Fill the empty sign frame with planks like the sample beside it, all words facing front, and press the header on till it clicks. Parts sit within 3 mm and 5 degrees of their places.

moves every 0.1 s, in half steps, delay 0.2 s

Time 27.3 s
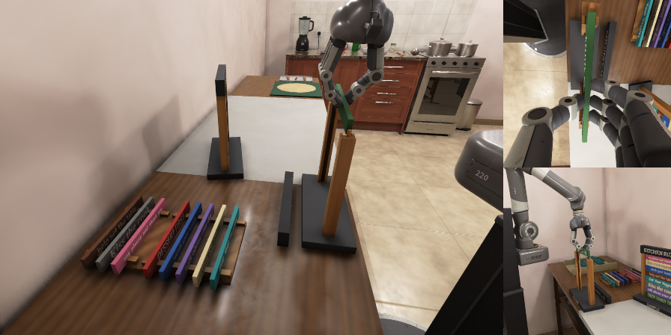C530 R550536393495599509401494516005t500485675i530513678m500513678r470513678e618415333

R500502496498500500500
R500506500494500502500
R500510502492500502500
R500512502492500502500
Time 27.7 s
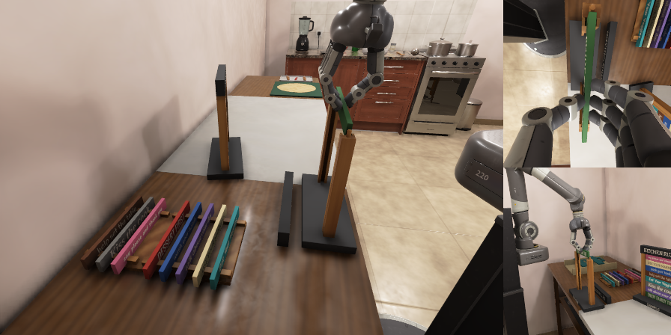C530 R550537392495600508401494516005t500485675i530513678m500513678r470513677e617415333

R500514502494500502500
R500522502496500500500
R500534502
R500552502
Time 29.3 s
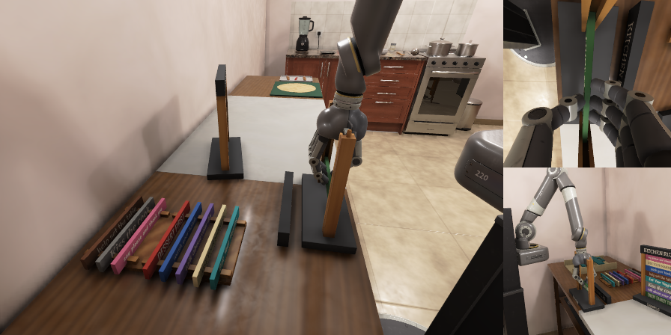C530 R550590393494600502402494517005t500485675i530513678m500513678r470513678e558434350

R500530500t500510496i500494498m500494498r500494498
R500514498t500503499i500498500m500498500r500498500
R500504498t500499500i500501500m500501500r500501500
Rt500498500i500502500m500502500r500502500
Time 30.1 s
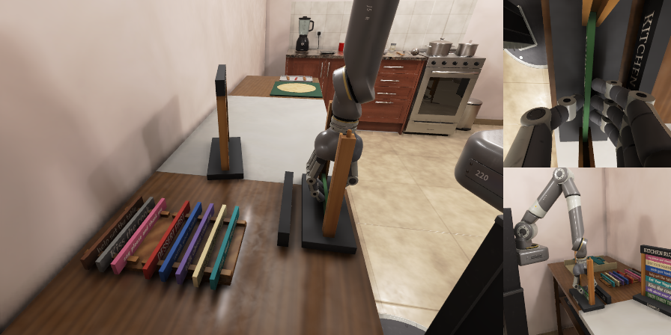C530 R551600393494600502402493517011t500482676i530516678m500516678r470516678e557438359

Rr500501500
Rr500501500
Rr500501500
Rt500499500
hold
R500496500
R500480500
R496460500r500499500
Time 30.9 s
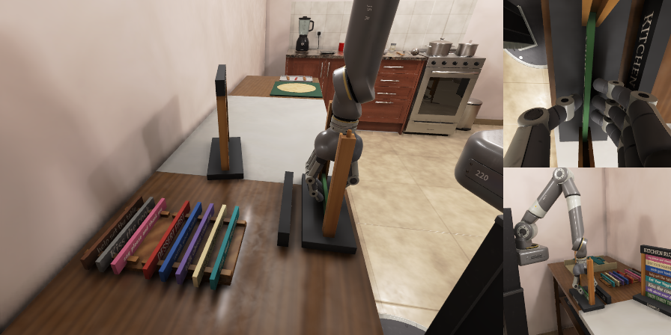C530 R550599393494600502402493517016t500479676i530518678m500518678r470518678e557437358

R474446504t500503499i500498499m500498499r500498499
R452442507t500502500i500498500m500498500r500498500
R430446511t500504498i500497499m500497499r500497499
R418452511t500509497i500495499m500495499r500495499e475502442
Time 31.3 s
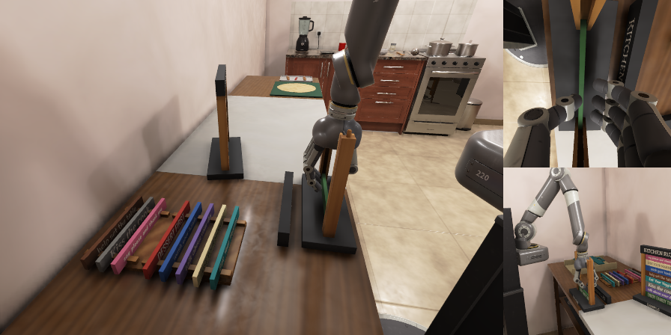C530 R545588394493600502402493517013t500481675i530517678m500517678r470517678e558433346

R416462491t500501500i500499500m500499500r500499500
R419472467t500503499i500498499m500498499r500498499
R427484445t500496502i500503501m500502501r500503501
R435494431
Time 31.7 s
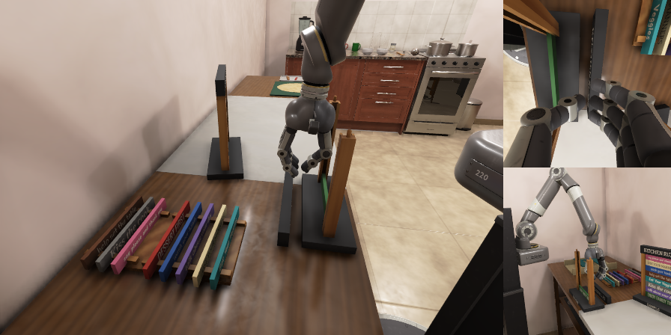C530 R527580392494600502402494517006t500485674i530514677m500514677r470514677e554433334

R431502433
R423506443
R415508453m500501500e467526459
R411506461e465532463
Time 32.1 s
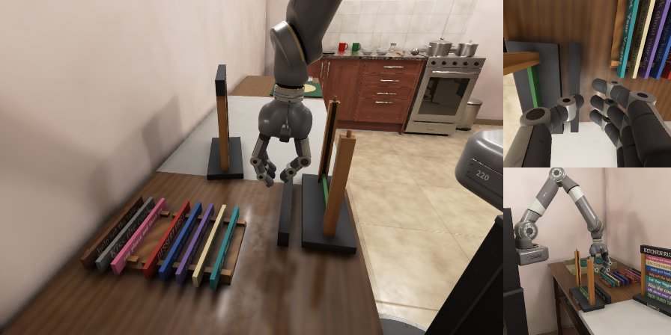C530 R511579377494600502402494517010t500482675i530517678m500516678r470516678e550435323

R411506463498500502500e464534469
R411508463
R411508465
R411508465
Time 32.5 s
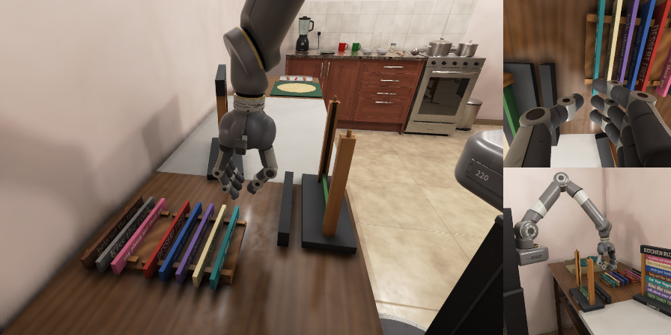C530 R491581369494600501402494517011t500482675i530517678m500516678r470516678e542443315

R417516467
R426526471
R452536481
R480538492
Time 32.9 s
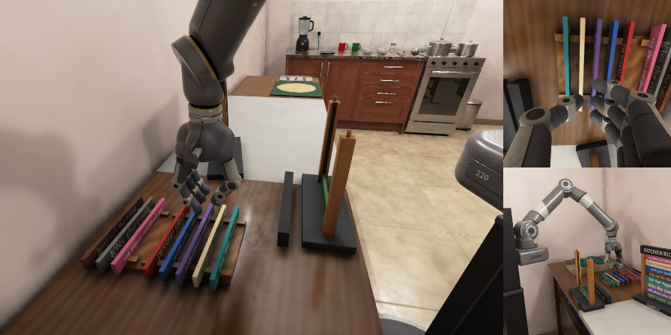C530 R472585361494600501402494517011t500482675i530517678m500516678r470516678e534452311

R496524498
hold
hold
hold
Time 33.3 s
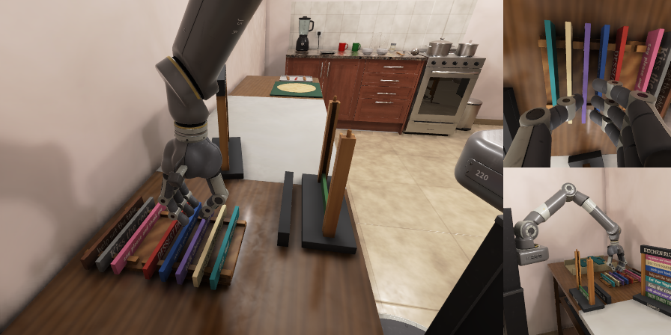C530 R469590360494600501402493517011t500482675i530517678m500516678r470516678e531456311

R500518500
R500536500e484522502
R500546502e482528504
R500544500e484526508
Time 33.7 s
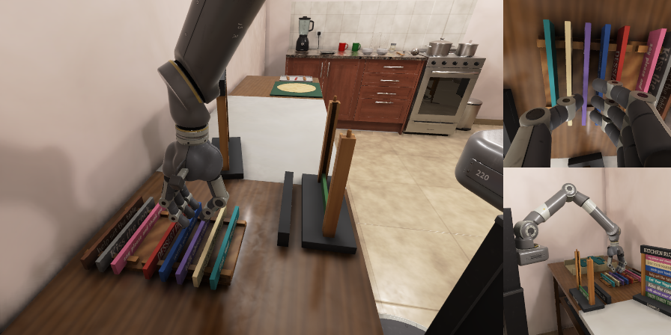C530 R469594360493600501402493517011t500482675i530517678m500516678r470516678e529459311

R502536500e488520506
R502524500500498502500e492512504
R502512500
hold
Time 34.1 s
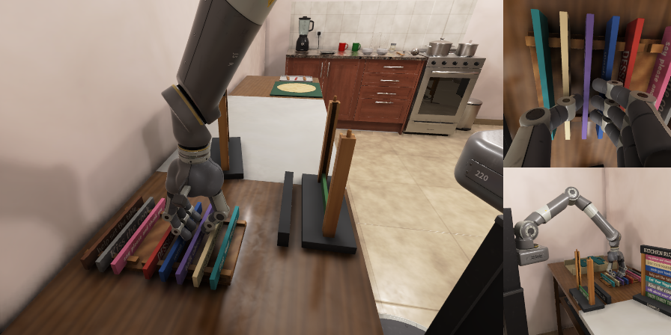C530 R470602360493600501402493516011t500482675i530517678m500516678r470516678e526463312

hold
Rt500504500i500495500m500495500r500495500
hold
Rt500504500i500495500m500495500r500495500
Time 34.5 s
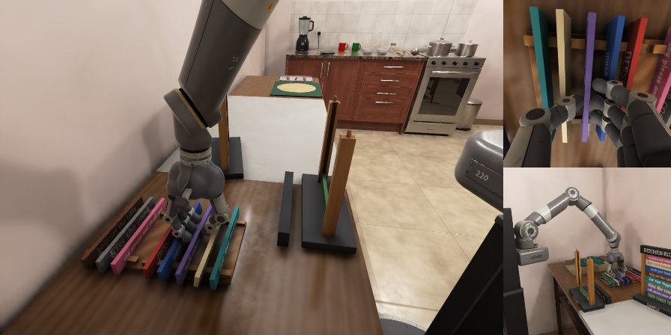C530 R470603360493600501402493516010t500483675i530516678m500516678r470516678e526463312

Rt500502499i500499499m500499499r500499499
R500502500t500507497i500497498m500497498r500496498
Rt500513494i500494497m500494497r500494497
Rt500514494i500493497m500493497r500493497
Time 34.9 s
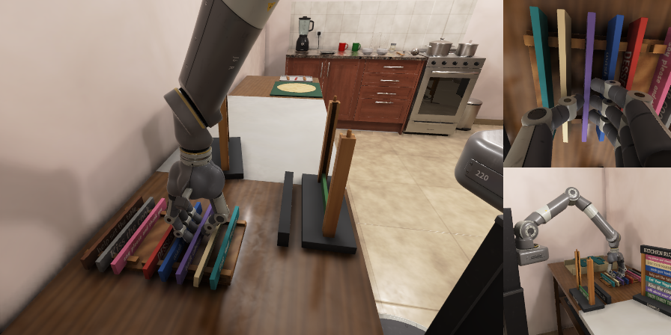C530 R470603360493600501402493516007t500484676i530514678m500514678r470513678e526463312

Rr500493497
hold
hold
hold
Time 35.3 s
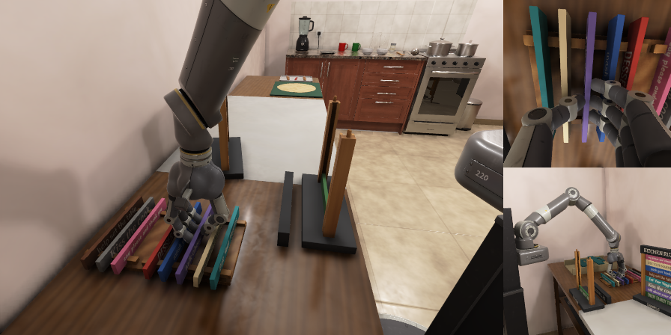C530 R470603360493600501402493516005t500485675i530513678m500513678r470513678e526464312

R500476500
R500452500
R504426502
R508410502
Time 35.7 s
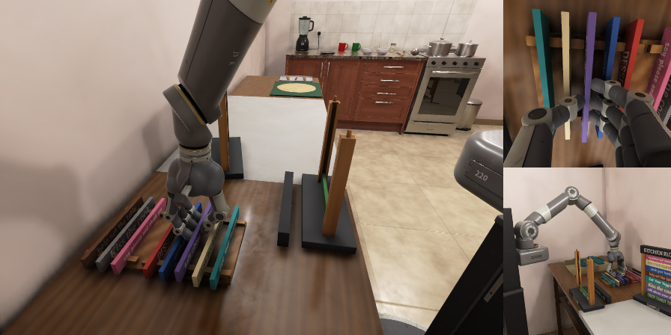C530 R470598360492600501402492516005t500485675i530513678m500513678r470513678e528460312

R524406510
R544412519
R560422525502500498500e554442497
R572430529e556444497
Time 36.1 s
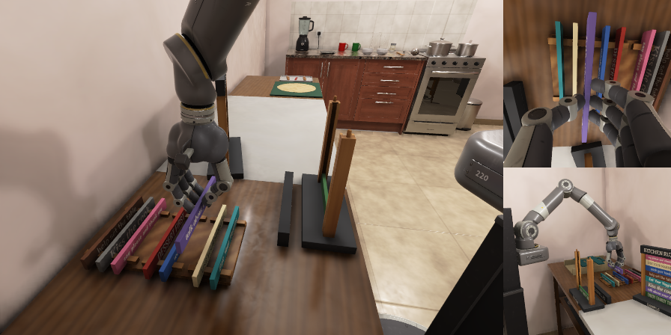C530 R475578362492600501402492516005t500485675i530513678m500513678r470513678e539447311

R576436529
R578436531502500498500
R577434533
R576434531502500496500
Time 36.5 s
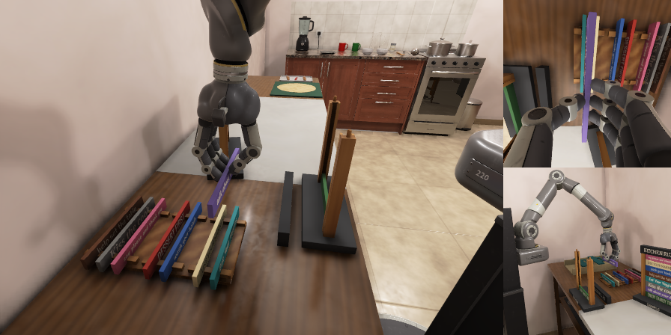C530 R492563369492600503402492516005t500485675i530513678m500513678r470513678e553433312

R576436531
R578436531
R578434531502500498500
R576434531e594466521
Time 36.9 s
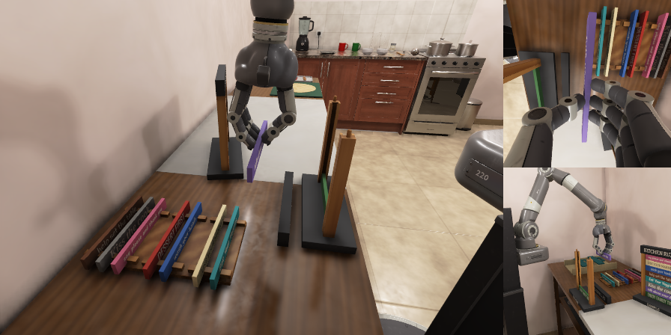C530 R509548376493600504402492516005t500485675i530513678m500513678r470513678e571423316

R566444527502500496500e588474525
R554452523502500496500e585480537
R550456523
R554464523
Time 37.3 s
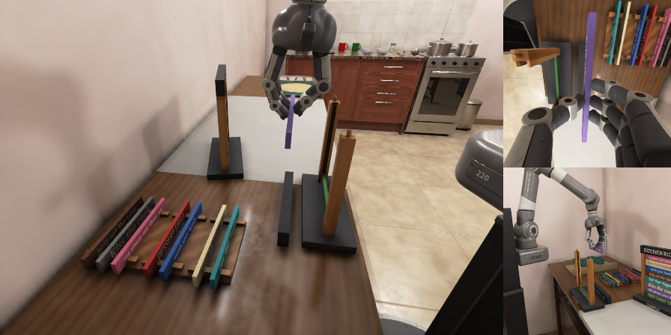C530 R523535382493600505401493516005t500485675i530513678m500513678r470513678e593416324

R556470525502500498500e599500562
R558472525e587506539
R568482529504502498500e582508525
R580496531
